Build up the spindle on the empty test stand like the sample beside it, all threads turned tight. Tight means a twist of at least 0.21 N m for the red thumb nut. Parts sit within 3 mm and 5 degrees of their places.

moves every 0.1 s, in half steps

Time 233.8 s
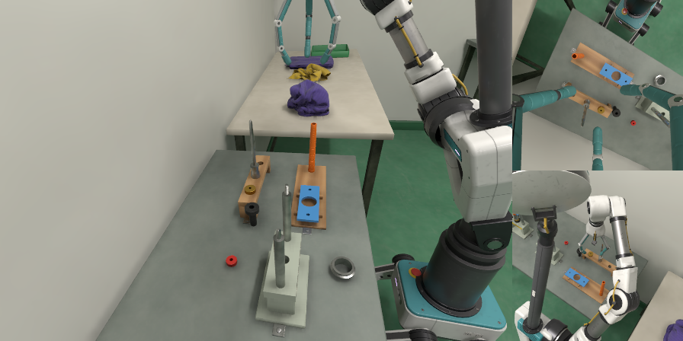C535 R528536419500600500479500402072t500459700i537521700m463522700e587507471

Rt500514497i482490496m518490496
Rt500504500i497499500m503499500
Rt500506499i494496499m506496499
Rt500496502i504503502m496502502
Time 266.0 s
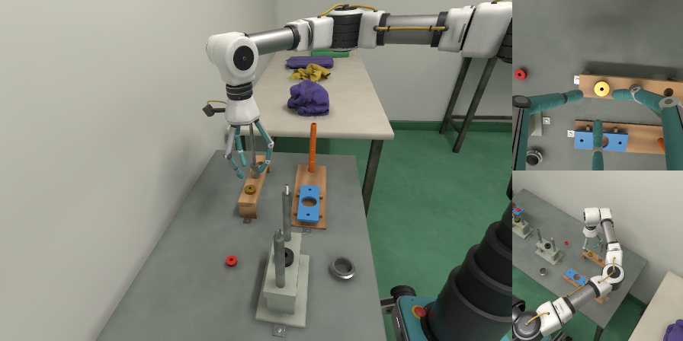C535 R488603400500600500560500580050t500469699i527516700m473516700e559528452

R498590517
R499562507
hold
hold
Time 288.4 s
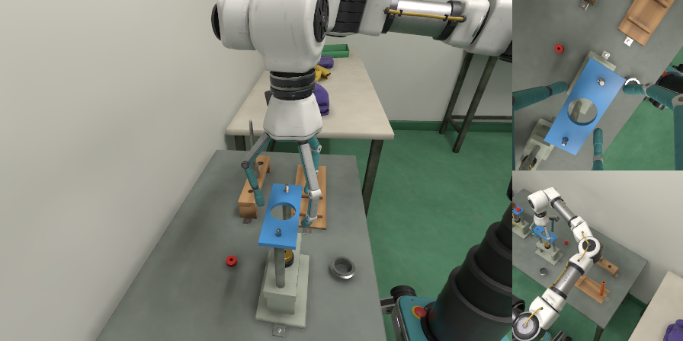C535 R511580339500600500598500481093t500442699i544526699m457525699e547513420

Rt500501500
Rt500504500m498501500
hold
hold
hold
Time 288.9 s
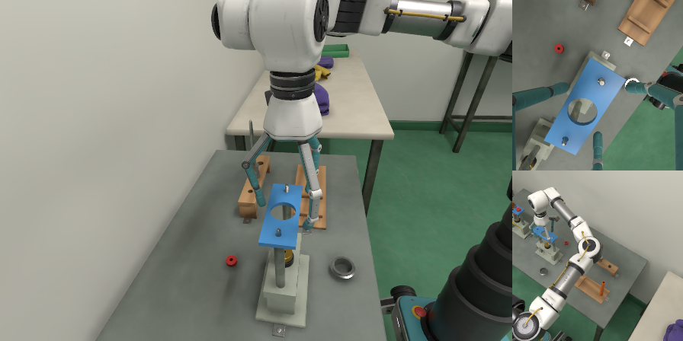C535 R511580339500600500598500481095t500445699i546527700m454527699e547512420

R504480498t500503500i498498500m503498500
R502458499500498500500t500509500i493496500m507495500
R497432499500494500500t500512500i490494500m510494500
R489420501500486500500t500512500i490494500m510494500
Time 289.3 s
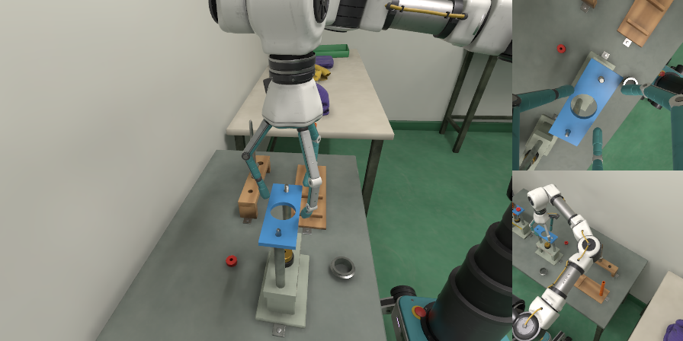C535 R511574339501600500599499483076t500456699i538522700m462522699e547510420

R471424506501474502500t500512500i490494500m510494500
R456438514501464502500t500512500i490494500m510494500
R440464520500456500500t500501500i499499500m501500500
R431488523500452500500t500512497i483491496m516491496
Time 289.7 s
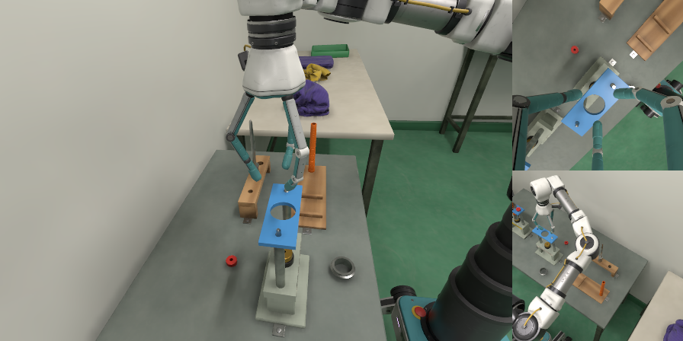C535 R503565342500600500600500502056t500466699i530517700m470517699e548506418

R426508523500450500500t500502500i498499500m502499500
R426520523501450502500t500503501i497498501m503498501
R429528524501450502500t500507499i490494498m509495498
R431534523501450502500t500525493i469482488m531482489
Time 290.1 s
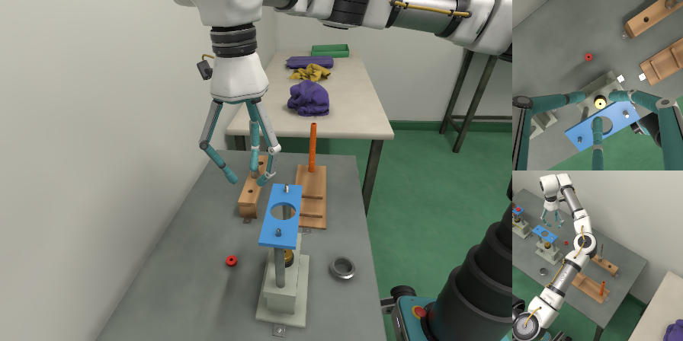C535 R491568346500600500596500530031t500476698i517510698m482510697e547508415

R434542521501450502500t500500501i502501501m498501501
R436548520501450502500t500490503i514508504
R442554519501450502500
R451560514500450500500
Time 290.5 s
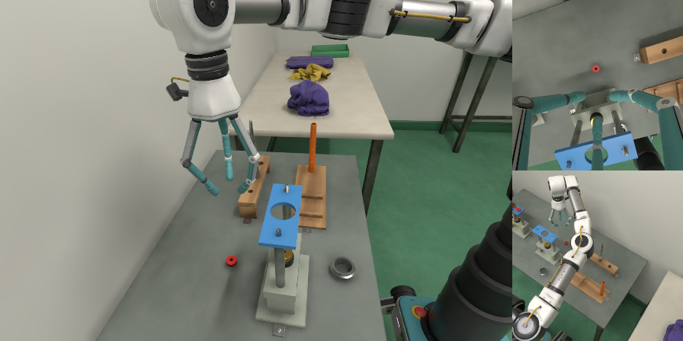C535 R481576349501600500584499555042t500472699i524513699m476513700e545512411

R461568511500450500500
R471574509501450502500
R484580504501450502500
R492580502499450503500
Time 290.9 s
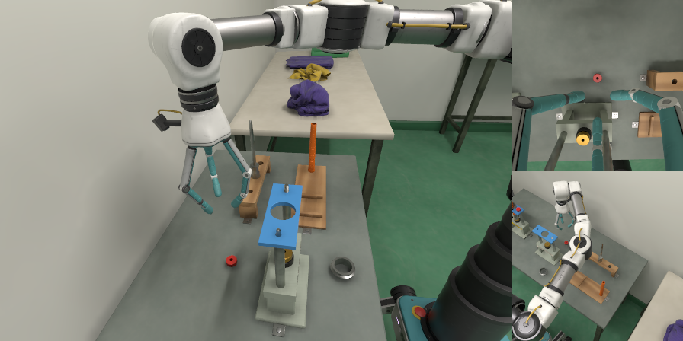C535 R476588351500600500565499576043t500472699i525514699m476514700e544519408

R498582501498450501500
R500582500498450501500
R502582499500450500500
R503584496500450500500
